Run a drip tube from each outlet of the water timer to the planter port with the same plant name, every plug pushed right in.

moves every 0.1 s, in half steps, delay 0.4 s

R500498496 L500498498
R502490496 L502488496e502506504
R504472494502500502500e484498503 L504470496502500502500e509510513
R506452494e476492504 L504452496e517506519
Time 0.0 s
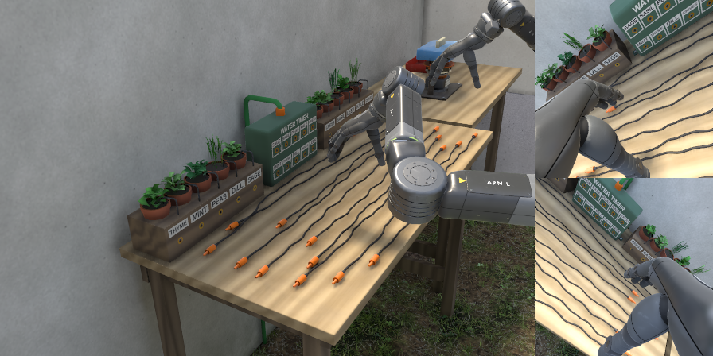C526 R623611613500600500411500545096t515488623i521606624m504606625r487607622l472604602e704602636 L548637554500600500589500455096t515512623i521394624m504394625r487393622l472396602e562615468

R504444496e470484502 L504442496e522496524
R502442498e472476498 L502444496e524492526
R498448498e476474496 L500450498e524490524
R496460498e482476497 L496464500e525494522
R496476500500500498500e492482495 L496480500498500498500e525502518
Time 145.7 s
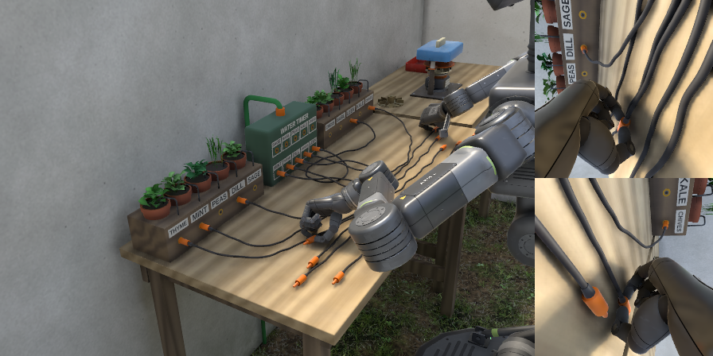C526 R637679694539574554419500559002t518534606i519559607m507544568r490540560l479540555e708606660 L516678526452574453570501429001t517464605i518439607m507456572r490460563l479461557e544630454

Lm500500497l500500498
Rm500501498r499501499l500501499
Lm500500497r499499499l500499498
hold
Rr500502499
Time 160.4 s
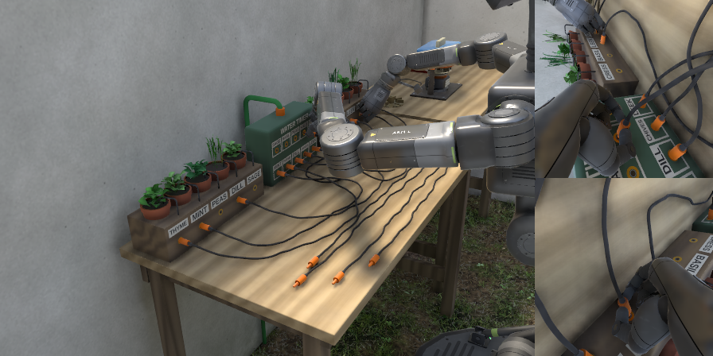C526 R580671718465571561453542423003t517533606i518558608m507545563r490543557l478542551e668604668 L525653636445578531442491419003t517466606i518442608m506455563r490457556l478458551e537619526

Rt500505498i502492496 Lt500494497i502508496r499500500
Rt500506497i502491495 Lt500493497m500500499
Rt500507497 Lt500492496i502509495
R498498498t499508496i501490494 Lt500491495i501510494
Rm500500499
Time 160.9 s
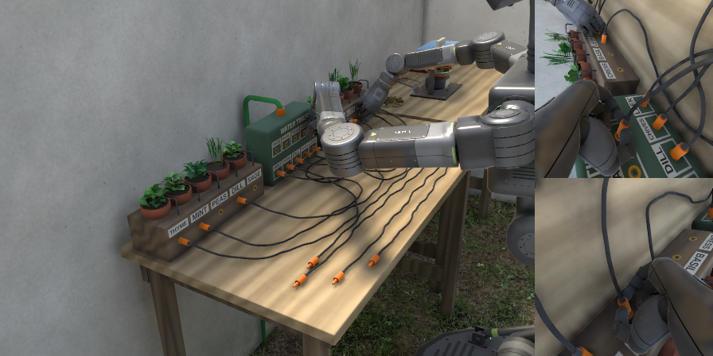C526 R579671718465572560453542423003t518533606i518558608m507545563r490543556l478542551e666603668 L524653636446578531442491419003t518466606i518442608m506455563r490457557l478458551e537619526

Rt500514493i503485491m500500501r500500501 Lt501485492i503515490m500500501
Rt502521488i505479485 L496498498t502478486i505521484
Rt502522487i505479484m499500500 Lt502477486i505522484
R496496500t502523486i505478484m500500499r499500499 Lt502477485
R494496502502498502500 L494498500502500502500m500500499
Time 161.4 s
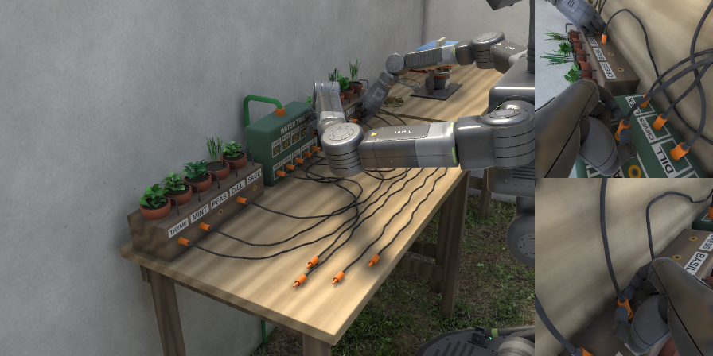C526 R579671718465572560453542423003t518533606i518558607m507545563r490543556l478542551e666603668 L524653637446578531442491419003t518466606i518442608m506455562r489457556l478458551e537619527

R492496503502496504500 L490498501504502506500
R490496505504494504500 L486498503506504506500
R487494507504494504500 L482498505506504506500
R487494507502496504500 L482498505504504504500
R490494503 L484498501
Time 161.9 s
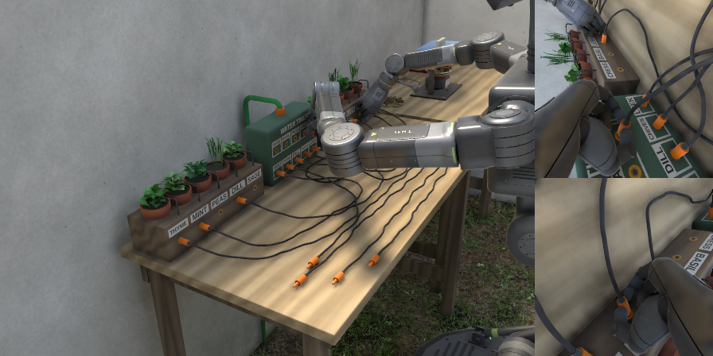C526 R579671718465571560453542422003t519533607i519557607m506545563r490543556l478542551e666604668 L524653637446578531442492419003t518466606i519442608m506455563r489457556l478458551e537619527

R492494503
R496496502t499523485 L494500498
R498496502
hold
hold
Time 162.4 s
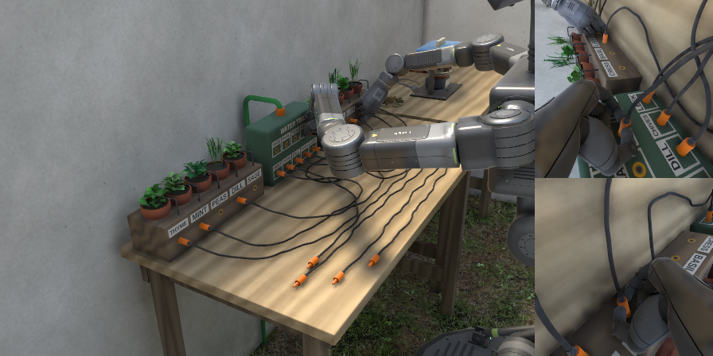C526 R577671719460570559455542421003t521533607i519557607m507545563r489543556l478542551e665605668 L522653638443574536439492421002t520466606i519442608m506455562r489457556l478458551e537620526

Rt498513493i502488493 L494500498t499487493i502513493
Rt500499500i500499500 Lt500501500i500501500
Ri498501500 Li500499500
Rt500498500i495502500 Lt500502500i499498500
Rt500498500i498502500 Lt500503500i500497500
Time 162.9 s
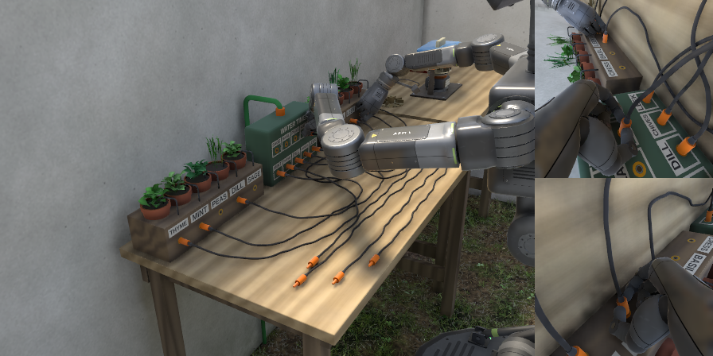C526 R577671719460570560455542421003t521533607i519557607m507545563r489543556l478542551e665605668 L522653638443574536439492421002t520466606i519442608m506455562r489457556l478458551e537620526

Rt500497500i499503499 Lt500503500i500497500
Rt500496500i500503500 L496500496t500503500i500496500
Rt500498500 Li499498500
Ri500501500
Rt500501500
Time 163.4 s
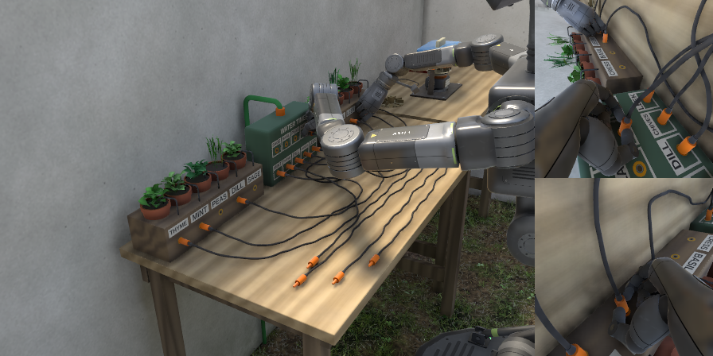C526 R577670719460569560455542421006t521531607i518559608m507545563r489543556l478542551e665605668 L522653638443574536439492421007t520469606i519439608m506455562r489457556l478458551e537620526

R504498496 L500500494
R509498493 L507502490500496500500
R513498489502502500500i500502500m500500501r500500501l500500501 L511502489
R515498485t498501500m500499505r500498504l500499504 L517502489t499499500i500499500m500501502r500501502l500501502
R517498487502502502500t497501500m500500506r500499503l500499503 L519500487500498498500t498499500m500501506r500502503l500502503
R515498487500502502500m500500506r500498506l501498505 L519502487500496500500r501503504l501503504e496496496
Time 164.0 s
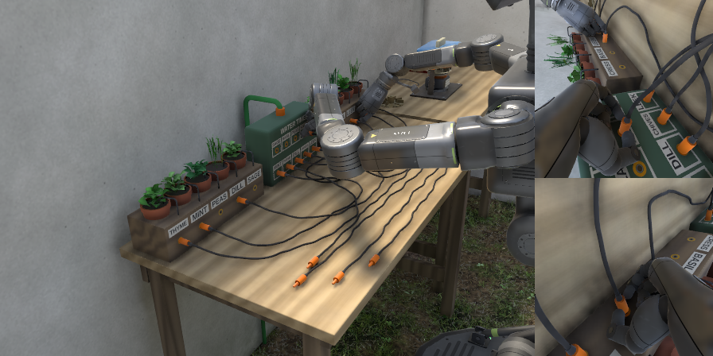C526 R577670719460569560455542421010t521529607i518562607m507545563r489543556l478542551e665605668 L522653638443574536439491421010t520471606i518437608m506455562r489457556l478458551e537620526

R513498491m500500505l501500503 L513500491m500500506r501503504l501501503
Ri499500501m500499505r500499505l500500503 L506498494t499500500m500500506r500502504
R502498496r500500502l500500502 Lm500500505r500500502l500500502
Rr500500502 Lm500500502r500500502
Lm500500501r500500502l500500502
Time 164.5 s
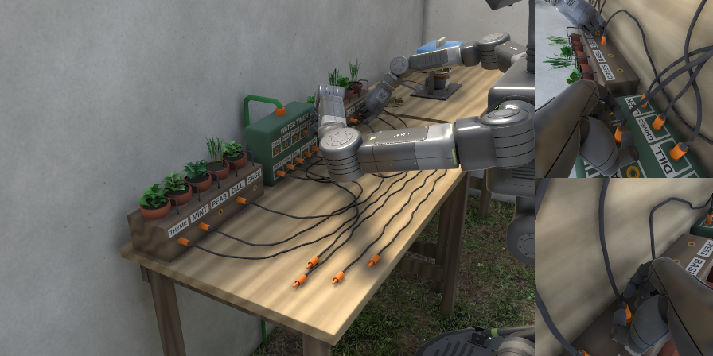C526 R580671717460569561453542422009t518530607i518564607m507545569r490541560l478540555e671604668 L525654635442574534442492419009t519470606i518436608m506456567r490459560l478460554e536621523

Rt499500499l501500501 Li500500499m500500501r500500502
Ll501500502
R502496498l501499501 Lr500499501
Lr500499501
hold
hold
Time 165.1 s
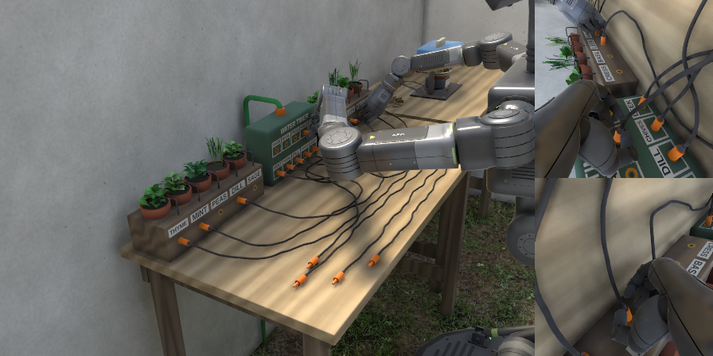C526 R581671716460569561453542422009t517530606i518564608m507544574r490540566l479540559e672604668 L526654635442574534442491419009t518470606i518436608m506457574r490461565l478461559e536620523

R502496500t500505501i501495500 L500496496t500495500i500505500
R504496502 L498494494
Rt500504500i501494500 Li501505500
Ri500494500 Lt500498500i501505500
R500496498t500501500i500494500 L500498498i501505500
Rt500502500i501494499 Lt500498500i500505500
R498496498t500503500i500500499 L500498500t500498500i500505500
Rt501501499i501497498 L498500500t500497500i500499500
